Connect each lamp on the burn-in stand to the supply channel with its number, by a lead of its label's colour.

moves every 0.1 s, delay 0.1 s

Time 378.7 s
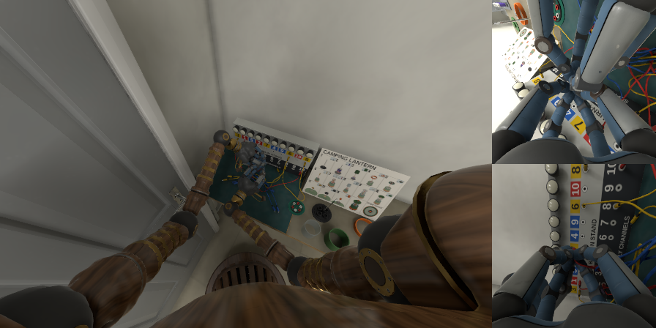C554 R524693382559484579449569551001t500493676i509499673m500513676r490499674e552675255 L525689391575566500440567456000t500509678i516498679m503495676r490499679e443658292 E490554

Lt500512501r490501501
Lt500510502i504501501
R501499500t500516489i481501486 Lt500509503
Lt500509503
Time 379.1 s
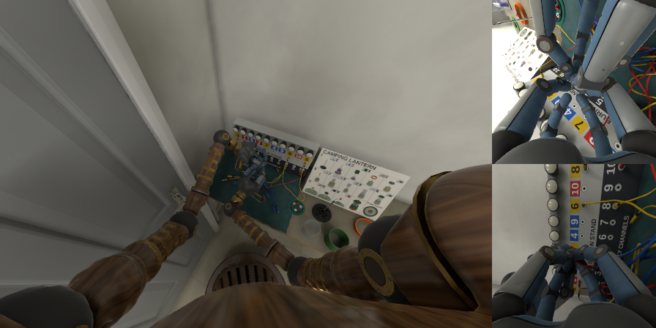C554 R523694382559485580449569551001t500493676i508499673m500513676r490499674e553675255 L525689391575566500440567456018t500518676i520500679m500480678r480500679e443658292 E490554

Lt500509504
hold
L498499497t500508504
L495497497
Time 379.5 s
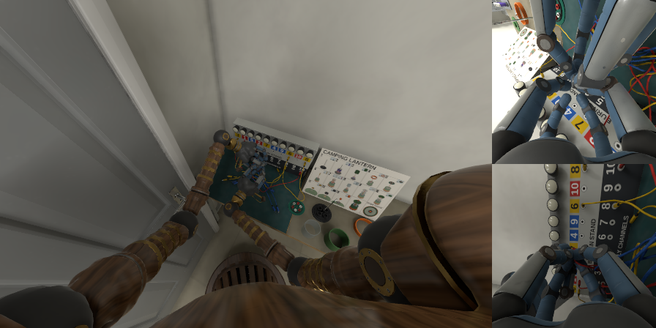C554 R523694382559485580449569551001t500493676i508499673m500513676r490499674e553675255 L525689391575566500440568456022t500520678i520500679m500479679r479500679e443658292 E490554

L491493497t500507504
L486488496500500502500
L484484496502499504500t500499500i497500499m500502499r503500499
L486483497505499507500t500494498i499500500m500501500r501500500
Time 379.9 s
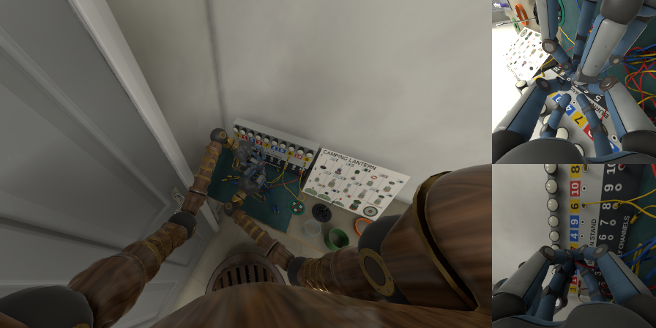C554 R524694383559485580449569551001t500493676i508499673m500513676r490499674e553675255 L520685390574568501439567457028t500527681i520500679m500479679r479500679e441658291 E490554

L489483497507499510500
L491484497509498513500t500496498i501500500
R503498498 L492485496510497514500t500498499m500501500
R508497496499499500500 L492485495510497514500t500499500
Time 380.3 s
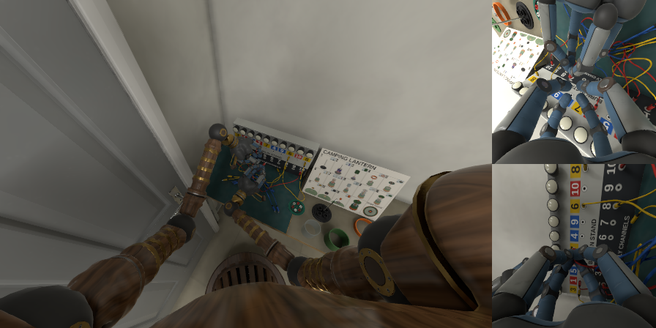C554 R524694383559485579449569551001t500493676i508499673m500513676r490499674e553675255 L515679390562578512430561462020t500520679i519500679m500480679r480500679e440660289 E490554

R515496494498498501500 L492485496510497513500
R523494492498497501500 L493486496509498512500
R531493489498495501500 L495488496507498510500
R539491487497495502500 L496492497505498507500
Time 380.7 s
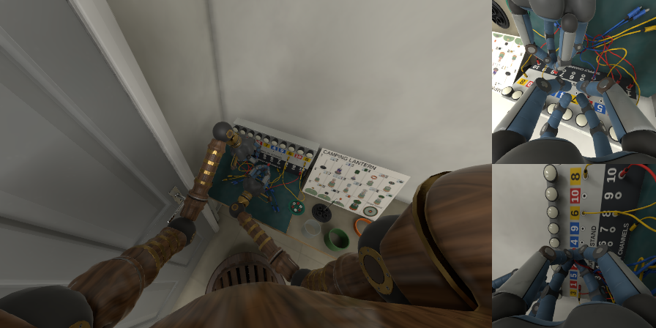C554 R532692380556488582446570547001t500493676i508499673m500513676r490499674e554675246 L511673389545585526421552467019t500519679i520500678m500481679r480500679e441661287 E490554

R543490486496495502500 L498495498503499504500
R544490486496494502500 L499498499502500502500
R543492487496494502500
R540493490497495501500e504489466
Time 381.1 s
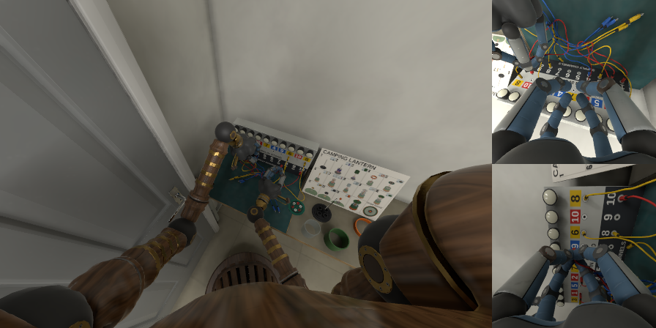C554 R550689376549495587440571537001t500493676i508499673m500513676r490499674e558671224 L510672389540587530418549469019t500519679i520500678m500481679r480500679e441661287 E490554

R535496496498496501500
R530501502498497501500
R524506510
R518510517499499500500
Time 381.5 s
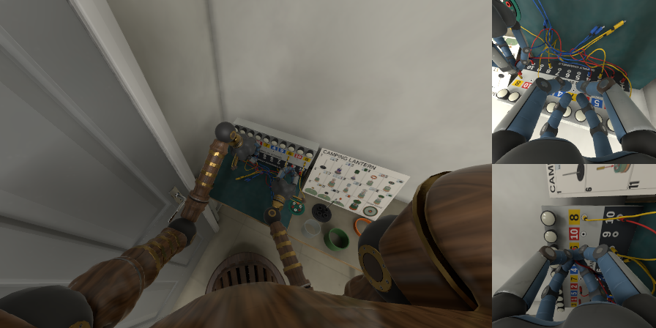C554 R564688376544499590437571531001t500493676i508499673m500513676r490499674e560667214 L510672389540587530418549469019t500519679i520500678m500481679r480500679e441661287 E490554

R513511519
R510511517
R507508513
R504505509
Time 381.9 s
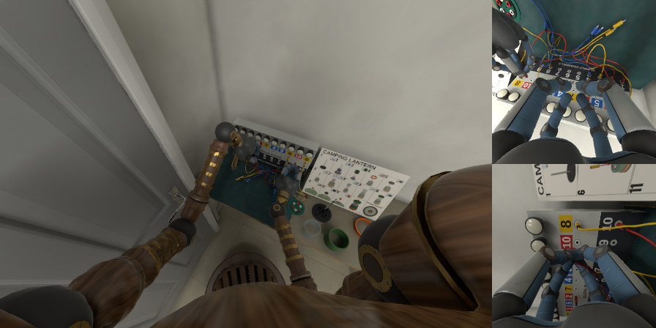C554 R570693384543500590437571531001t500493676i509499673m500513676r490499674e560670220 L510672389540587530418549469019t500519679i520500678m500481679r480500679e441661286 E490554

R502503504
R501501501
hold
hold
